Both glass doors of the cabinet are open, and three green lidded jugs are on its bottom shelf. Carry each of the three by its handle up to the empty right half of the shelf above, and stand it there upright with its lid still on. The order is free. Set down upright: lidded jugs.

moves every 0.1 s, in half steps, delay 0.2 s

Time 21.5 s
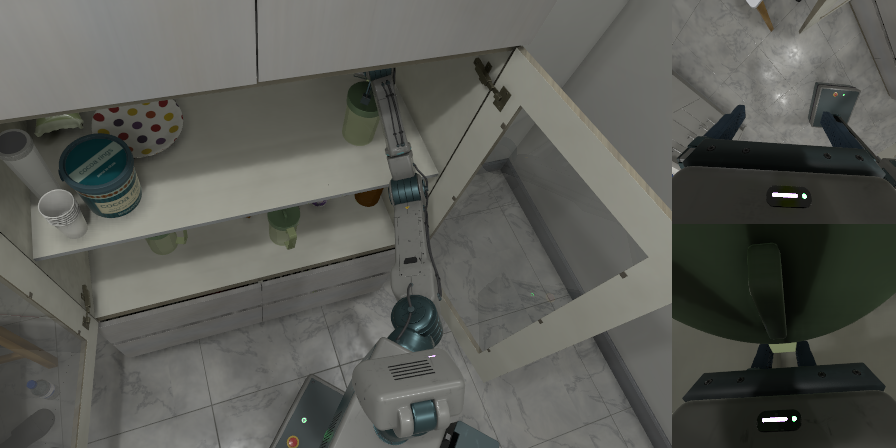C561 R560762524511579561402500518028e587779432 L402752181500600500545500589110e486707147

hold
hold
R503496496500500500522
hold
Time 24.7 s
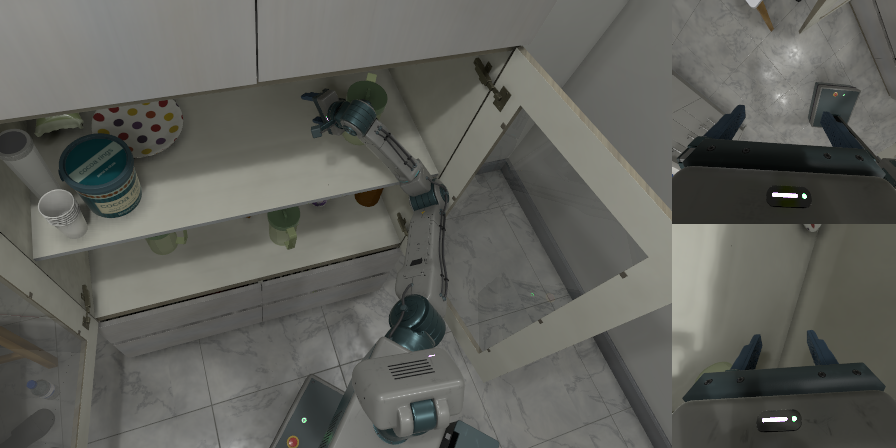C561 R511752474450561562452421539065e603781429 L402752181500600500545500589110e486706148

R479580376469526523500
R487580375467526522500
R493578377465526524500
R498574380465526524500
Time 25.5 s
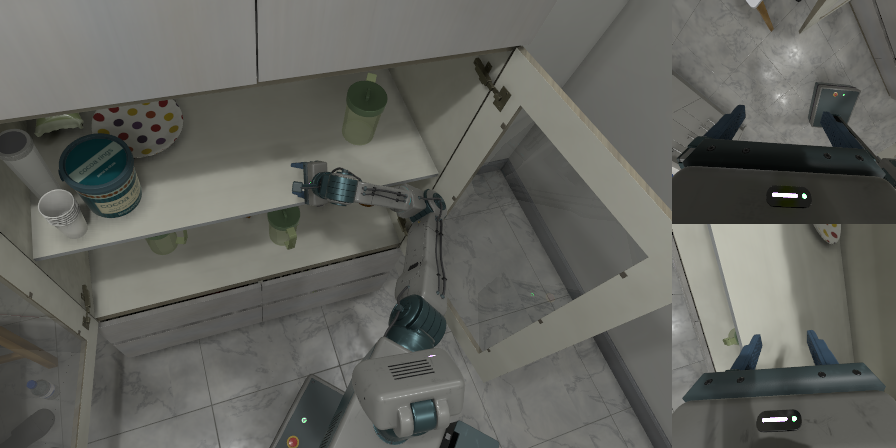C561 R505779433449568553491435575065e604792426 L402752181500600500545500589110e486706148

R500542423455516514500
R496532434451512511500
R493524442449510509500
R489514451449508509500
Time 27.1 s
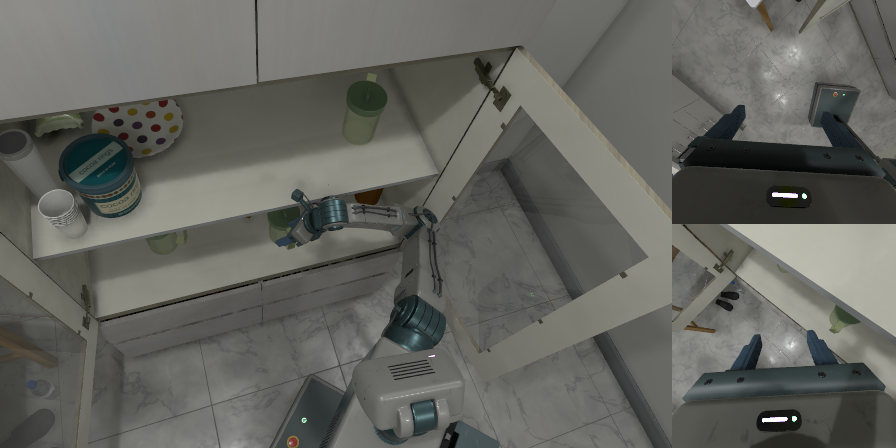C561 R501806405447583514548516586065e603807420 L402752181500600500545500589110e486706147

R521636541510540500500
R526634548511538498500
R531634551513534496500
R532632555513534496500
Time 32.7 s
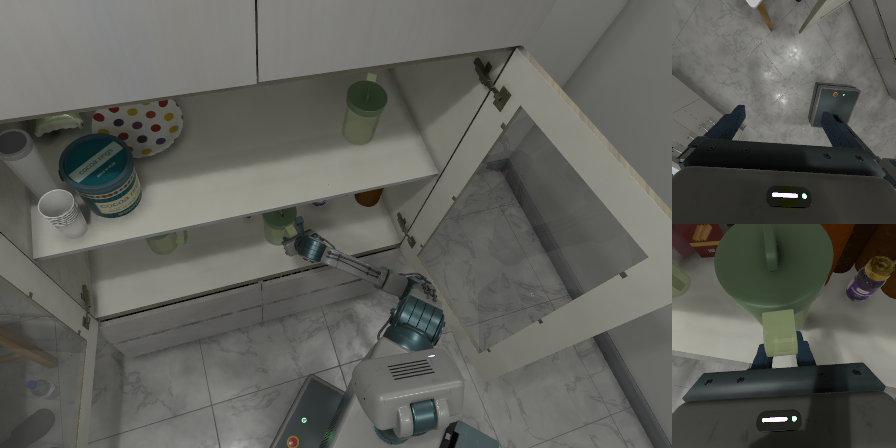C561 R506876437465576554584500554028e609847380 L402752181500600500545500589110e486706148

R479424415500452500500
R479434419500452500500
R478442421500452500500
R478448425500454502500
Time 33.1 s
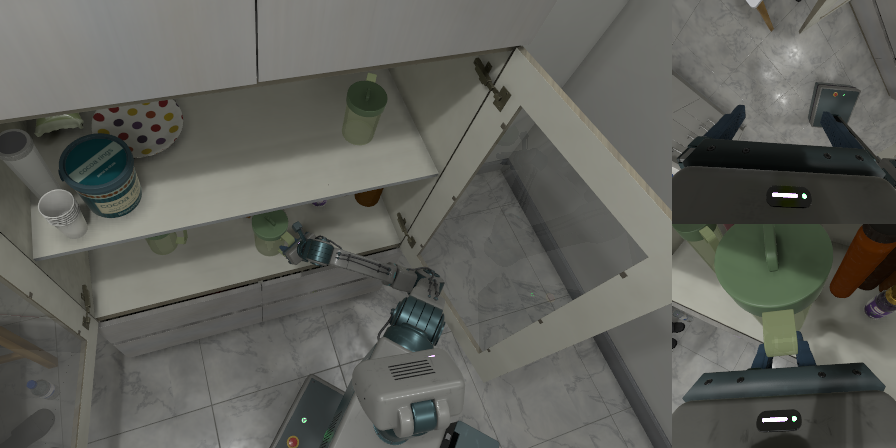C561 R502862423452576543566499575028e615842384 L402752181500600500545500589110e486706148

R477450427500454502500
R477450428500452502500
R478446431500452500500
R482440434500452500500
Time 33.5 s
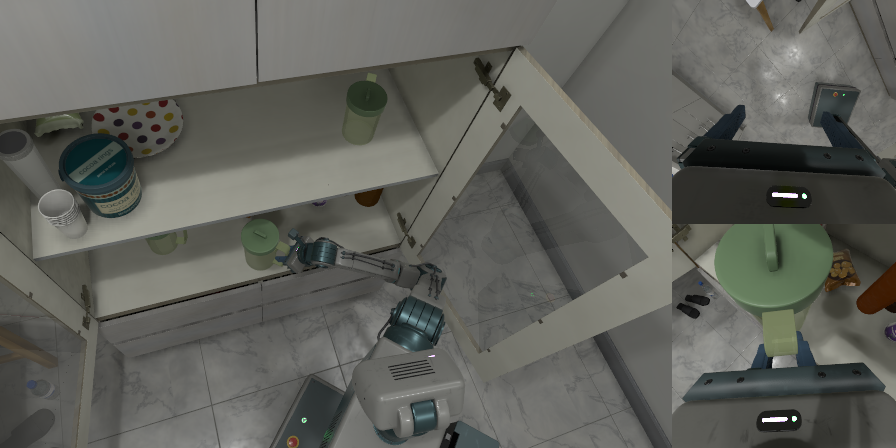C561 R498854410442576528543499591028e616839388 L402752181500600500545500589110e486706148

R486430434500454500500
R489416437500454502500
R493402440500454502500
R498384447500454502500
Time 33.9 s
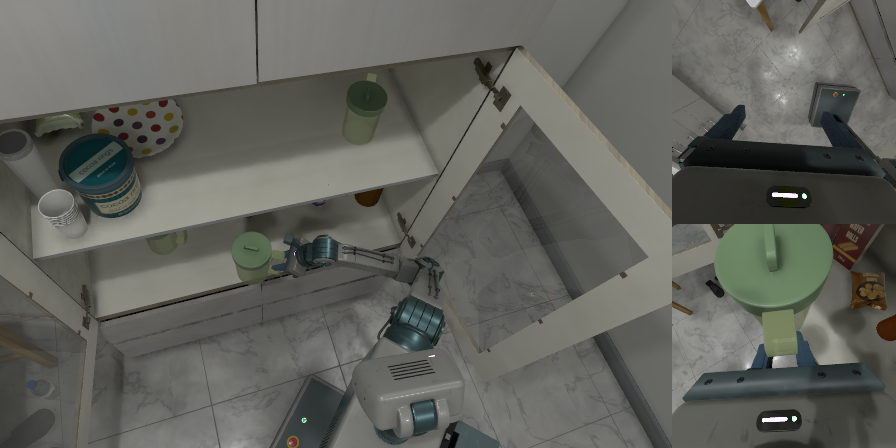C561 R495844398437577511516499599028e614837392 L402753181500600500545500589110e486706148

R502372456500458502500
R508366467500464500500
R512362478500470500500
R514362488500476502500
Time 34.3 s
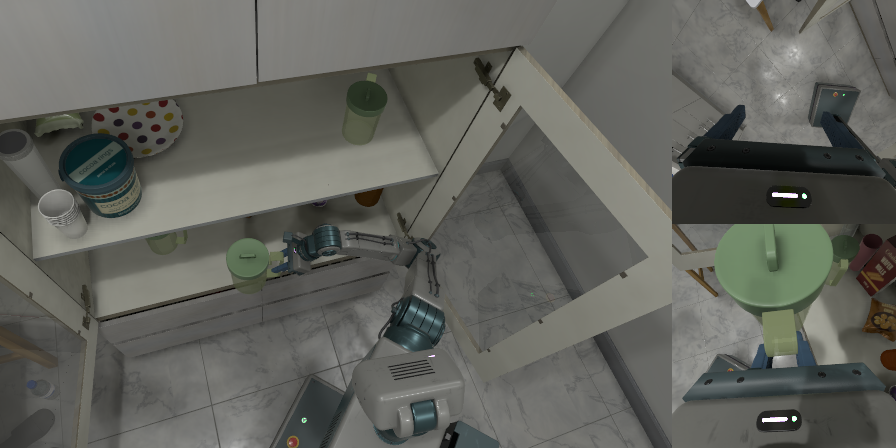C561 R495824389436577494489499599028e609827404 L402753181500600500545500589110e486706148

R516360499500482502500
R521360510498488502500
R523362519
R525366529
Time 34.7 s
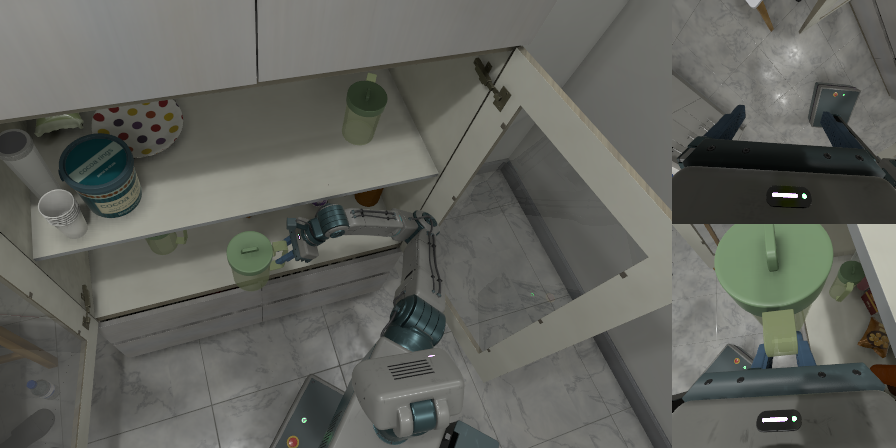C561 R497801387438577485475499597028e604810418 L402752181500600500545500589110e486706148

R524368537500502502500
R526372548502506500500
R526376556502508500500
R528384568500514500500
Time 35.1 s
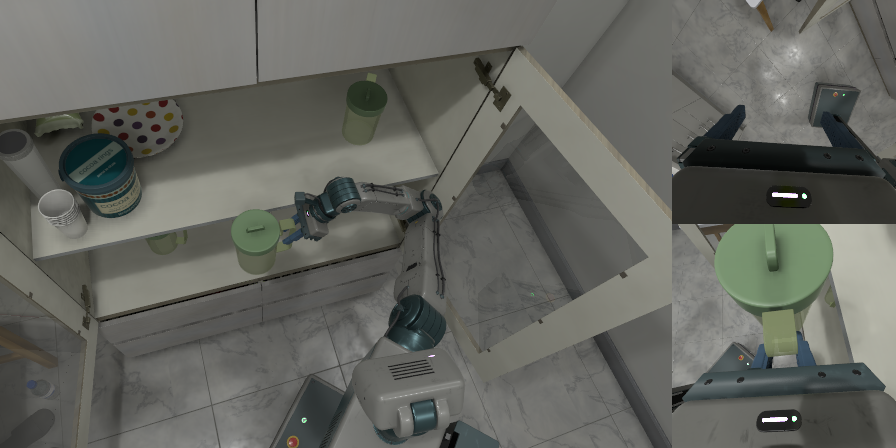C561 R500781391438577483474500596028e602793426 L402752181500600500545500589110e486706147

R528390579500518502500
R529402593500522502500
R529416605500526502500
R528438621500532500500
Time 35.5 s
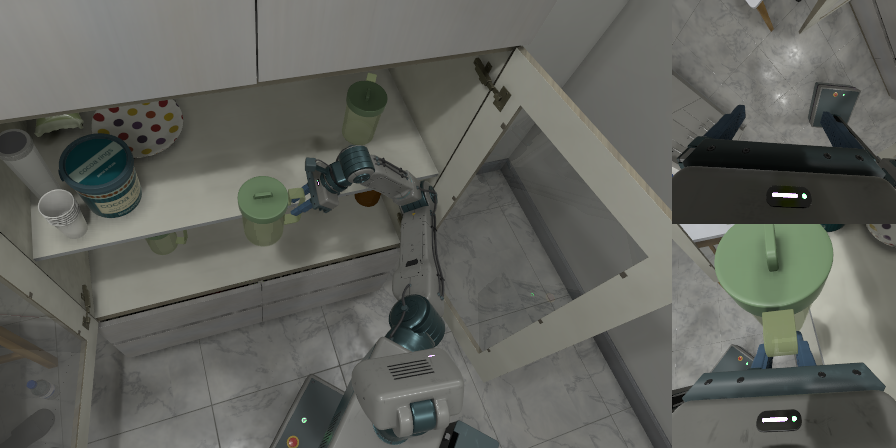C561 R504761402437577488480500598028e596785429 L402753181500600500545500589110e486706148

R524460631500536500500
R523484639502538502500
R520504642502538502500
R518520642502538502500
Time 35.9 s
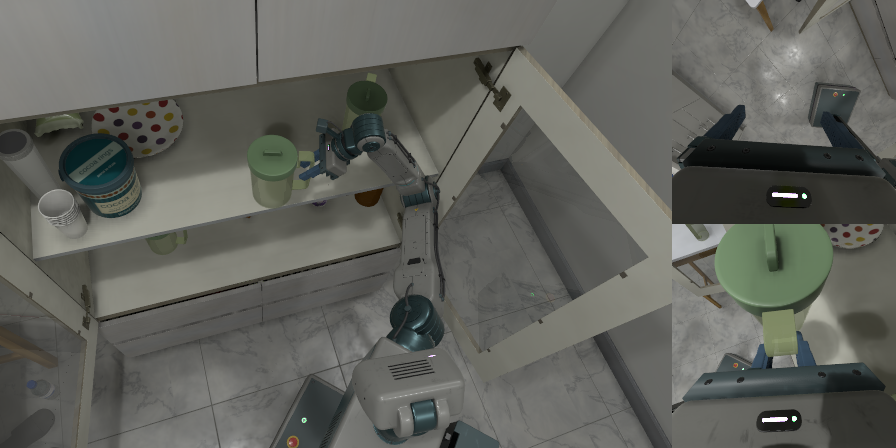C561 R509749422436577498497500600028e596780431 L402752181500600500545500589110e486707147

R515530639502538502500
R511540638502538502500
R507546638502536502500
R503548635502536502500
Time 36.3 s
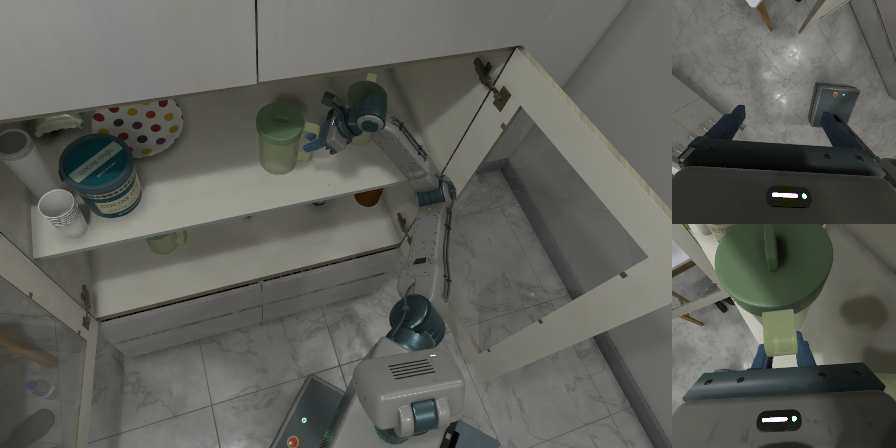C561 R512752449437576514521500598028e606775429 L402752181500600500545500589110e486707147

R499550634502534500500
R493546633502532500500
R485542634502528500500
R474528629502524500500
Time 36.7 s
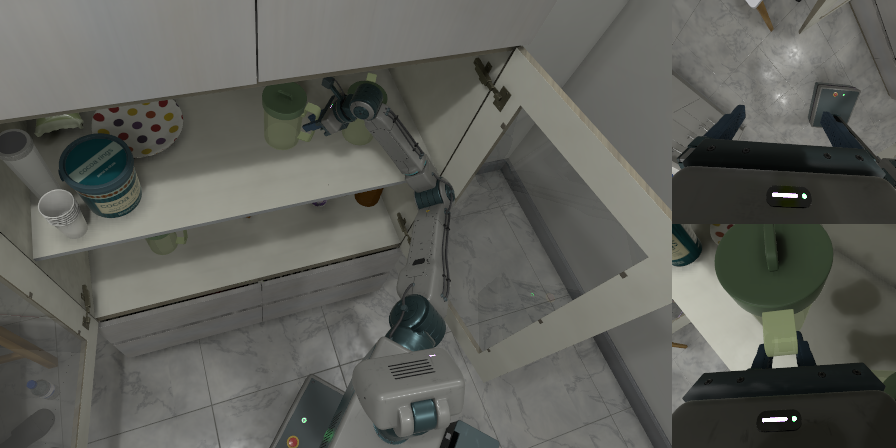C561 R512759469440576525539500592028e606778429 L402752181500600500545500589110e486706148

R459516620502518500500
R447510598500508498500
R442512572501500496500
R454526540
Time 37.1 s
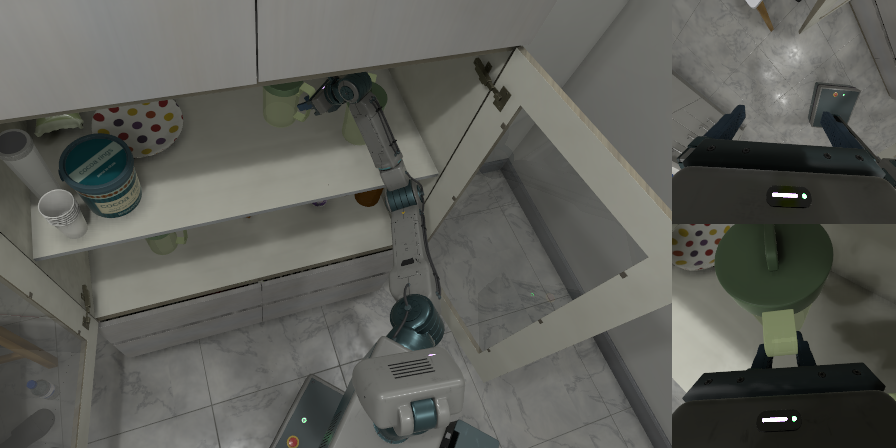C561 R507764494444575533552501585028e586786430 L402752181500600500545500589110e486706148

R472536519502496498500
R491538504
R502532502
hold
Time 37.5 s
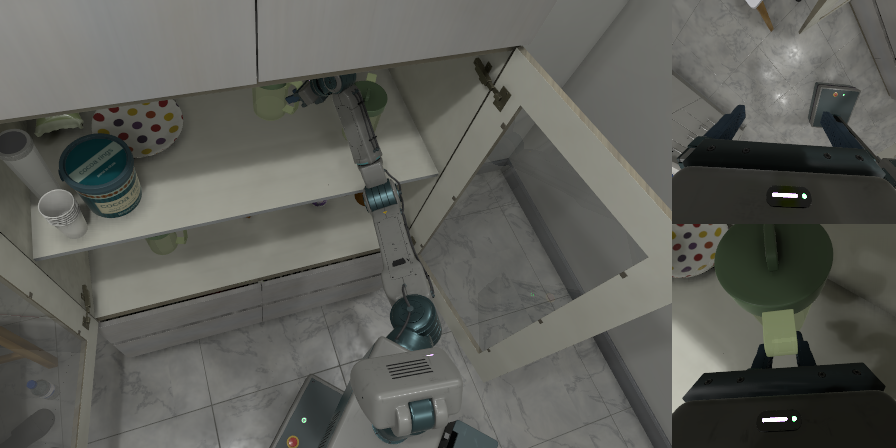C561 R499769501444577533551500586028e570787430 L401753181500600500545500589110e486707147

R502508498
hold
hold
hold
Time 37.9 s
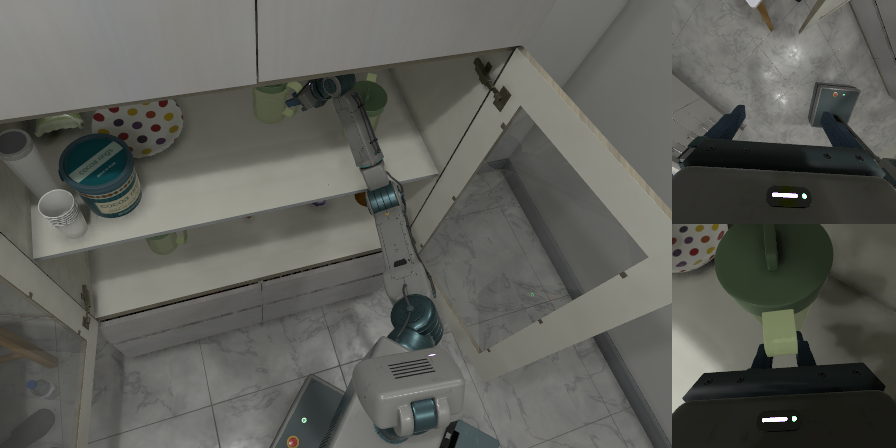C561 R499773502444576532550500587028e572789429 L402752181500600500545500589110e486707147

hold
hold
hold
R502494498
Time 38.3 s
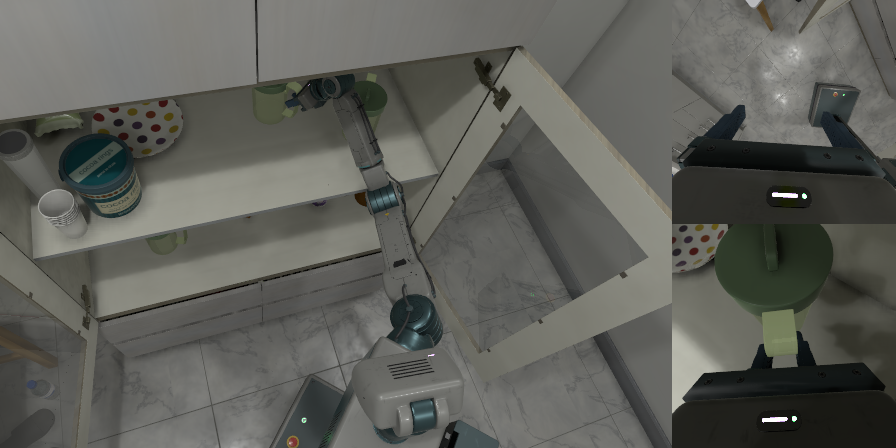C561 R499773501444576532550500586028e572789429 L402752181500600500545500589110e486707147

hold
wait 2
R502496498500500500522
hold
hold
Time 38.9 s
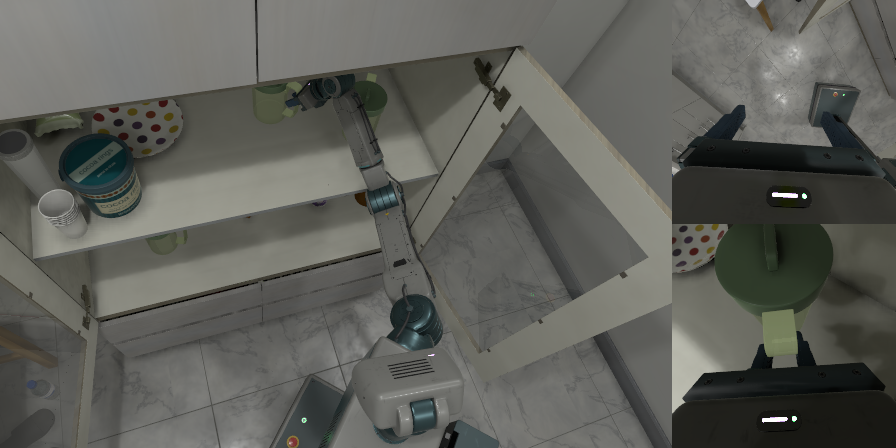C561 R499772502444577532550500586028e572789429 L402752181500600500545500589110e486707147

hold
hold
hold
R505496497
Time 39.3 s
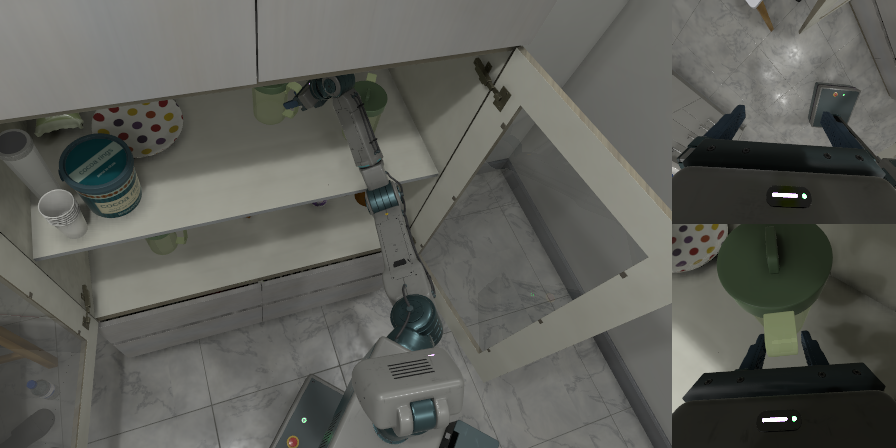C561 R499772502444577532550500587050e572789429 L402752181500600500545500589110e486707147

R516480491
R530462479
R545448458500498498500
R551450434499494496500
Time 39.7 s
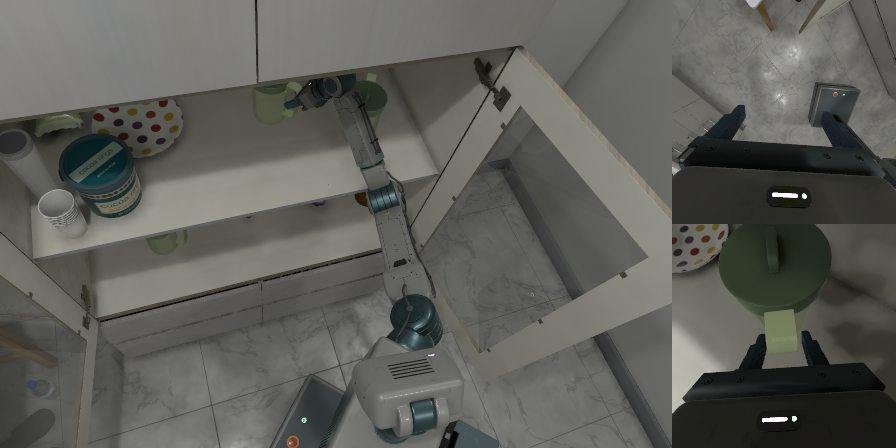C561 R500771501445577532550500586050e573788429 L402752181500600500545500589110e486707147

R546474407496488491500
R536504385492482486500
R522532372491476484500
R513544368493476484500
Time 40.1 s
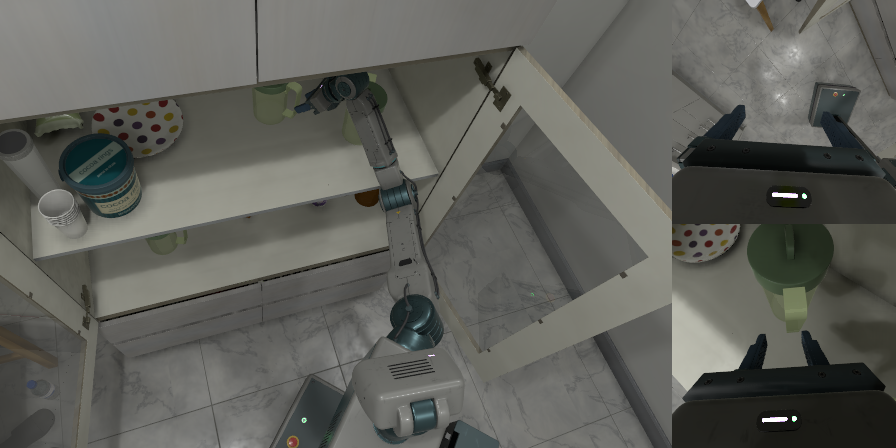C561 R507764492445578531548499588050e582786430 L402752181500600500545500589110e486707147

R507550367493476484500
R505550367493476484500
R501550366494476487500
R497550367494476489515
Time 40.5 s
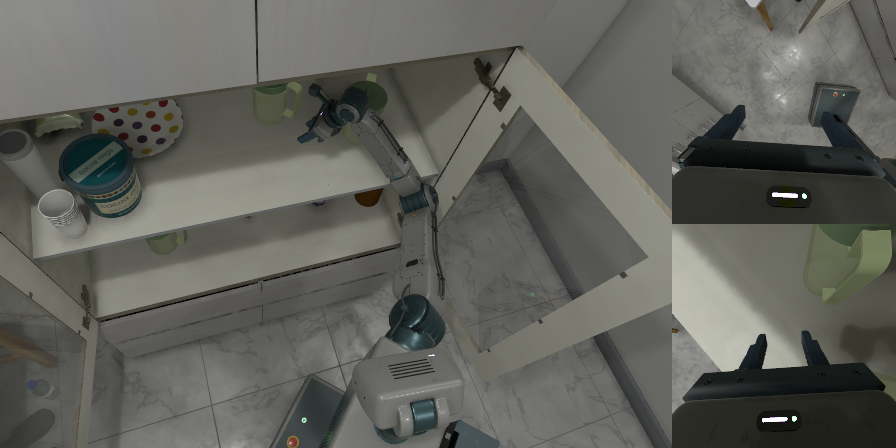C561 R510772467450584520535498594050e597786429 L402752181500600500545500589110e486707147

R493548366496476491500
R488546368495476493500
R482542368497478495500
R478540370498480498500
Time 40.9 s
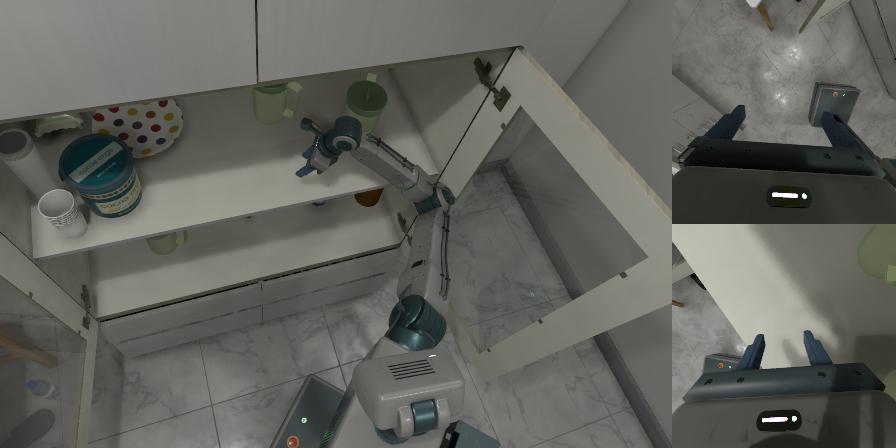C561 R509781445454588512522498598064e608783427 L402752181500600500545500589110e486706148

R468532370499482504500
R459524372500484510500
R446510374501486516500
R435500380501490525500
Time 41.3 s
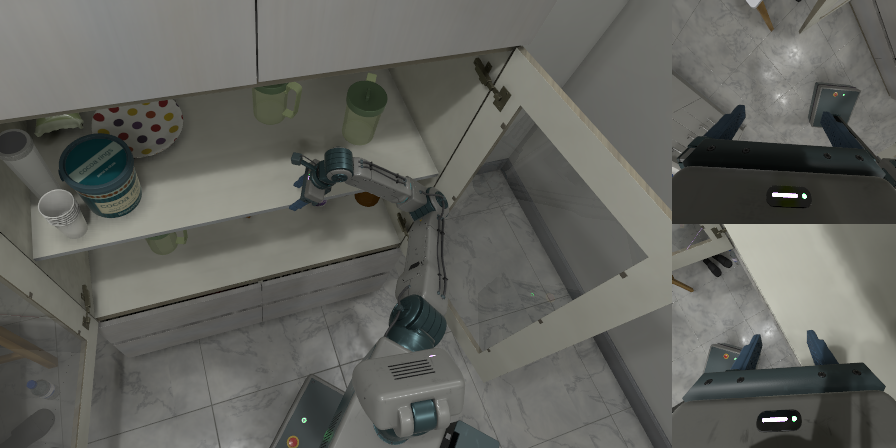C561 R505787423454588506510498599065e605790426 L402752181500600500545500589110e486706148

R423486390502496533500
R416478405501502539500
R416474427502508541500
R424478451503514539500
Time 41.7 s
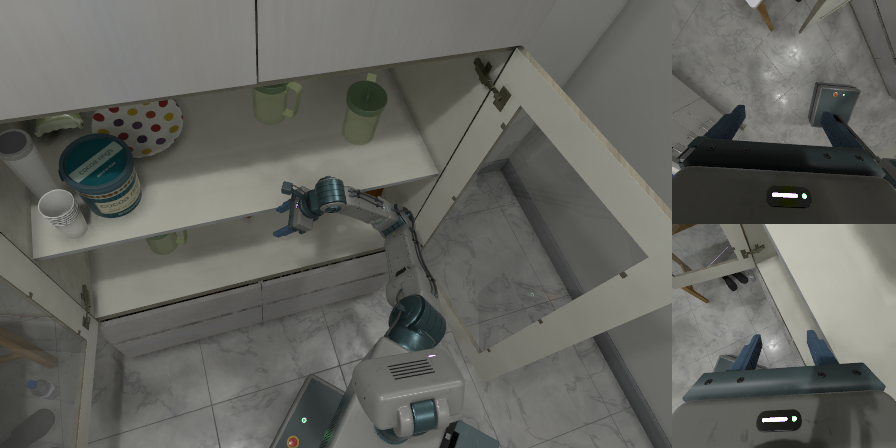C561 R494787403440580505506498600065e585809422 L402752181500600500545500589110e486706148

R441492479502520531500
R461506501502524523500
R485522517500524510500
R500530522500520502500
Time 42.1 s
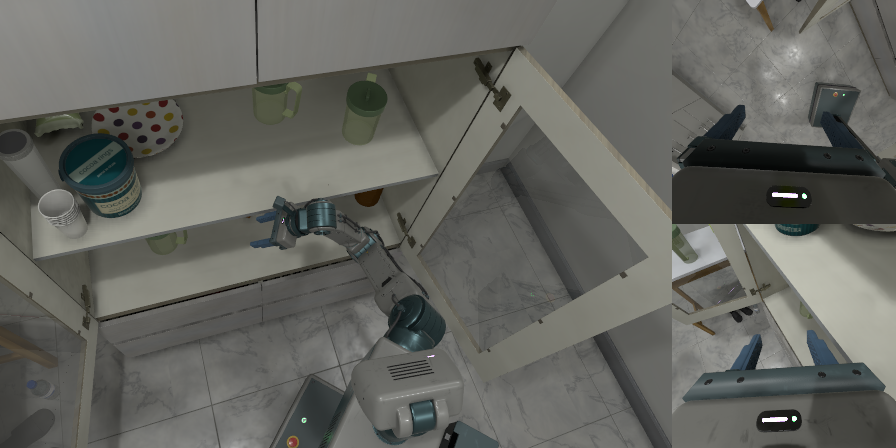C561 R481785395426566512515499599065e564825409 L401753181500600500545500589110e486707147

R507524518
R506512511500506498500
hold
hold
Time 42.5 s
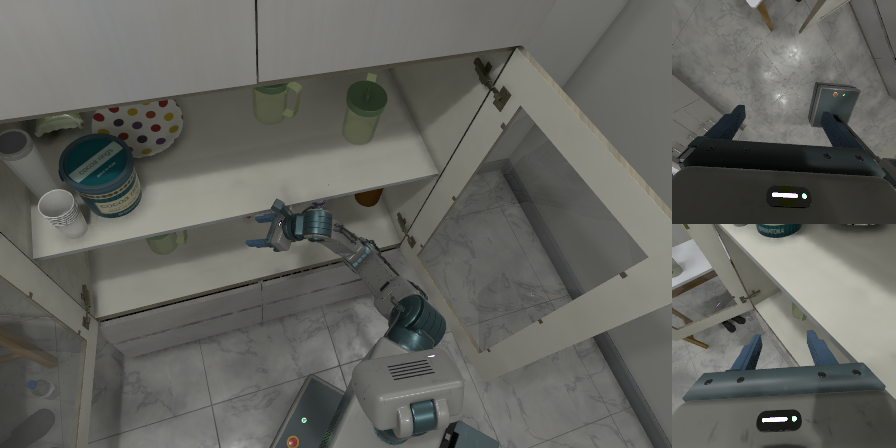C561 R479789398426564520525499597065e562832403 L402752181500600500545500589110e486707147

hold
hold
R504498501
R504498503
hold
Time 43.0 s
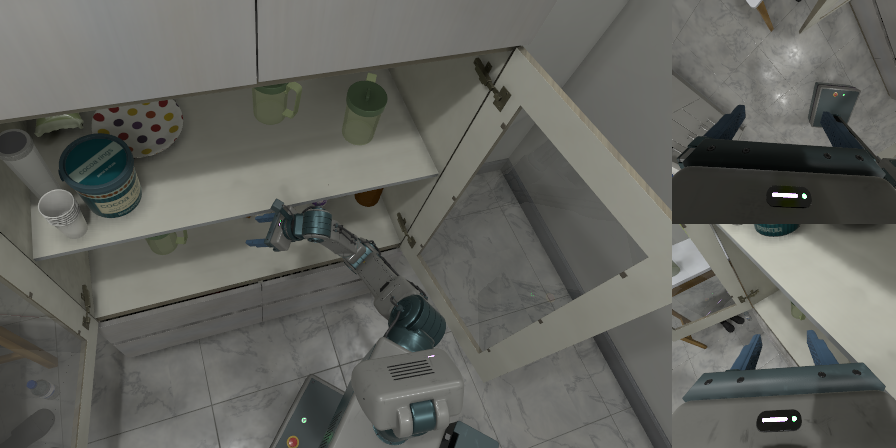C561 R479789398426564520526499597065e562832403 L402753181500600500545500589110e486707147

hold
hold
R504500501
R504506501e500510498 L504504501e497506504
R504520501e500522498 L504518501e498518502
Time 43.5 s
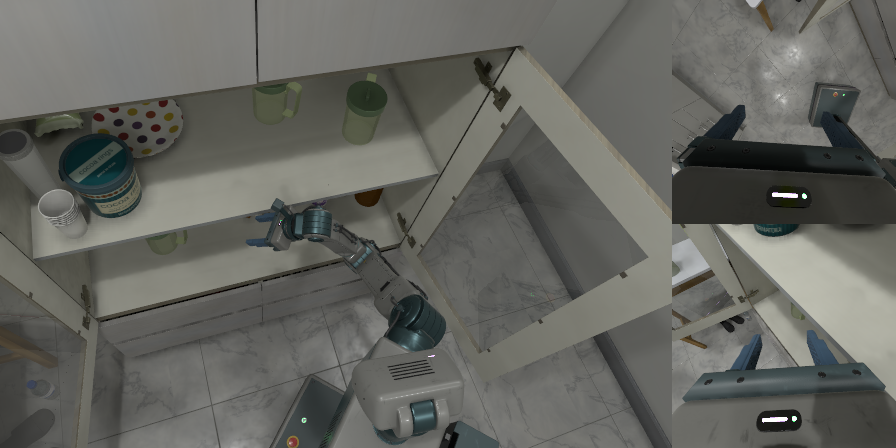C561 R479789398426564520526499597065e563832403 L402753181500600500545500589110e486707147

R502536500e498538498 L504534501e498536502
R502550500e503552496 L502550500e498550500
R502560500e507560495 L502560500e496558497
R502558500e505558497 L502558500e496556499
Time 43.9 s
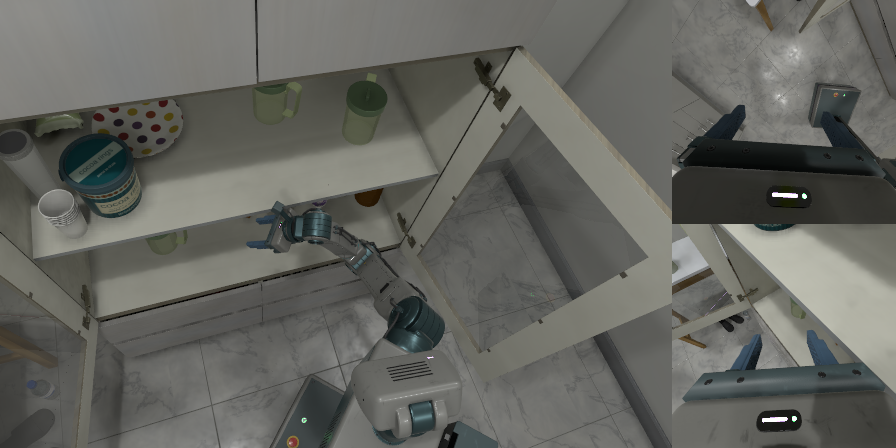C561 R480794398426564520526499597065e563835403 L402757181500600500545500589110e486710147

R504556501e505556497 L504554501e498554500
R504550501e500554498 L504548499e498550502
R504550501e498552498 L504548501e498548502
R502546500e496550499 L504546501e499546504
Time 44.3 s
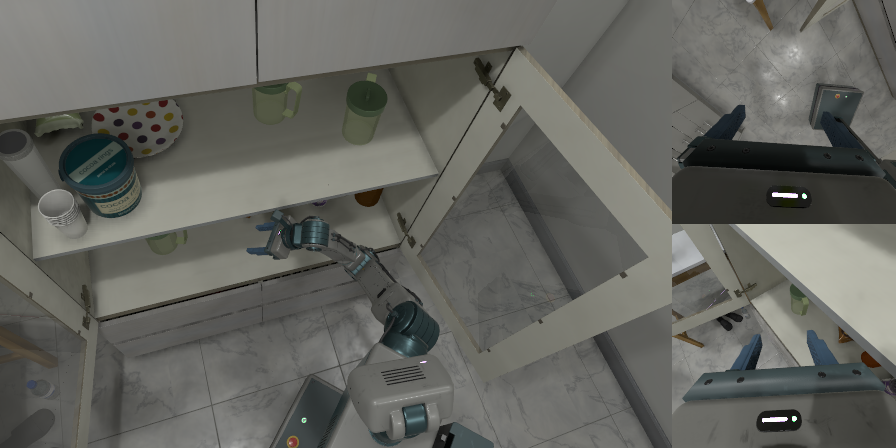C561 R479804398426564520526499597065e564844403 L402767181500600500545500589110e485720147

R502548500e496552499 L502546500e499546504
R502548500e496552499 L502546500e499548504
R504548501e496552499 L502546500e499548504
R504542501e492550500 L504542501e499544506
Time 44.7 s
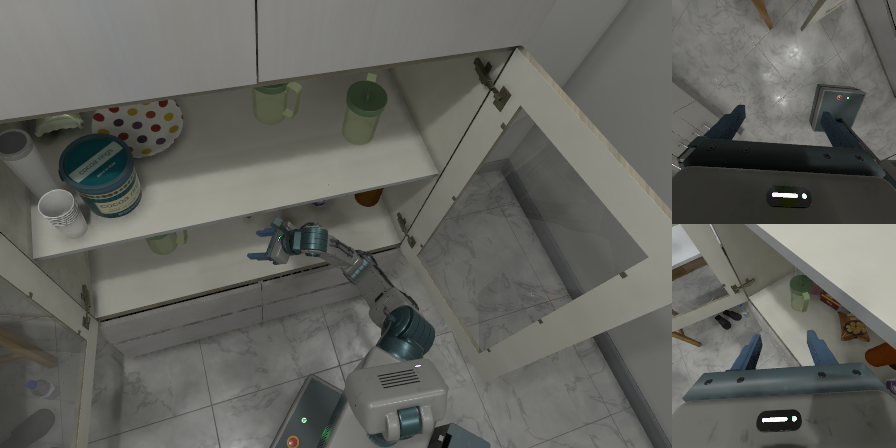C561 R479813398426564520526499597065e565853403 L402776181500600500545500589110e485728147

R504532501e487542504 L504532501e500536508
R502518500
hold
hold
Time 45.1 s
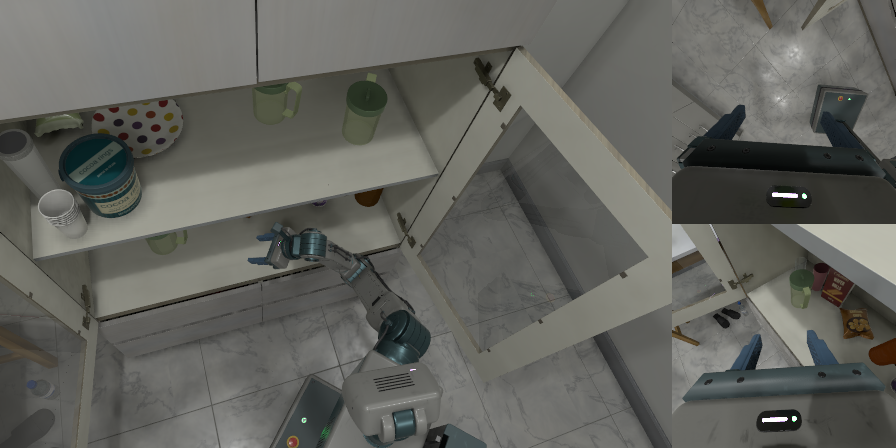C561 R480820398426564520526499597065e564861403 L402783181500600500545500589110e485736147

hold
hold
hold
R498524498498500498500
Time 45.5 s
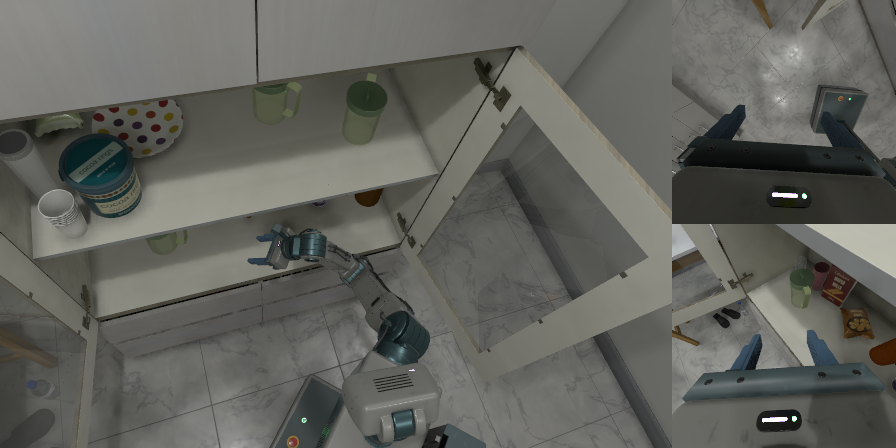C561 R480821398426564520526499597065e563863403 L402783181500600500545500589110e486737148

R495552495497498495500
R482586497495498493500
R469604504496496491500
R452614515498494491500
R440614527499494494500
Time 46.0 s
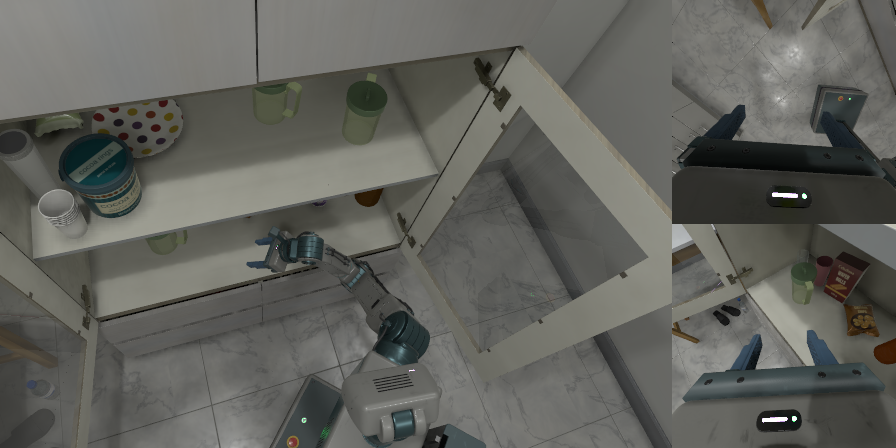C561 R478828398428566519525500597065e565868399 L402783181500600500545500589110e486737148

R429608542499492496500
R425600553498492498500
R421590564500492500500
R418582570500492502500
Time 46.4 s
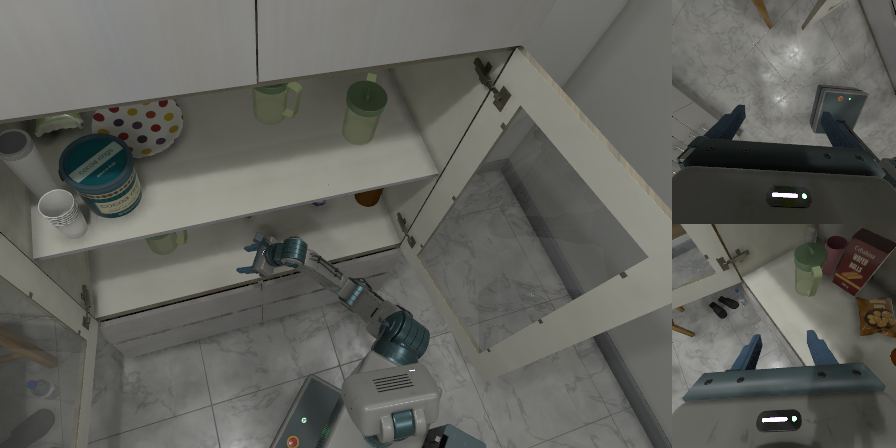C561 R468847401430570515521500598065e565878386 L402784181500600500545500589110e486737148

R416572580502492502500
R415566584502492502500
R416560590502492502500
R419556595501492504500
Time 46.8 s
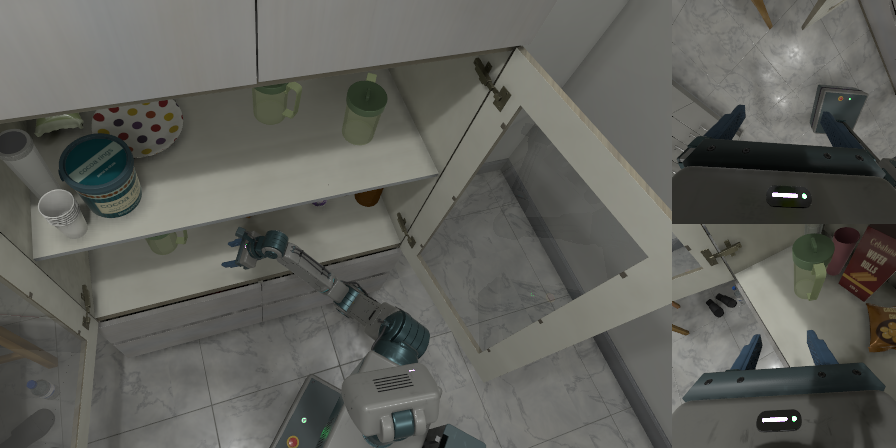C561 R454863413430570511516501599065e560879382 L402784181500600500545500589110e486737147

R421552597501492504500
R423548595501494504500
R429542586502494502500
R437536576502496502500
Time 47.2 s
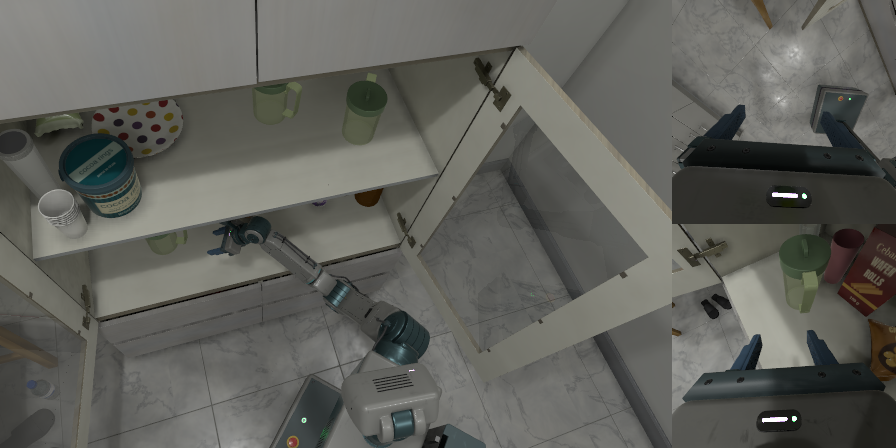C561 R439874428428569507511500599065e551874385 L402784181500600500545500589110e486738147

R448528557
R460522541500498502500
R475512524
hold
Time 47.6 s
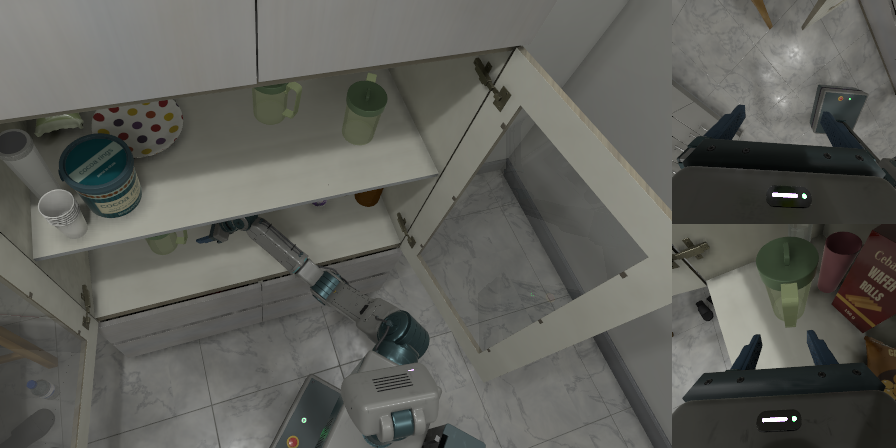C561 R427882441427569505507500600065e540866389 L402784181500600500545500589110e486738147

R497498504
hold
hold
hold
hold
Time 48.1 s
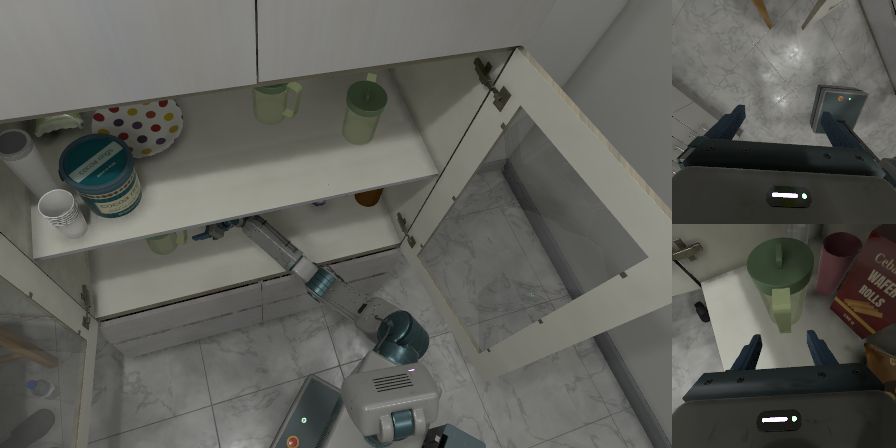C561 R424884444427568505507500600065e536863389 L402784181500600500545500589110e486738147

hold
R500496502
hold
hold
R502498500
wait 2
R484506501500502500500
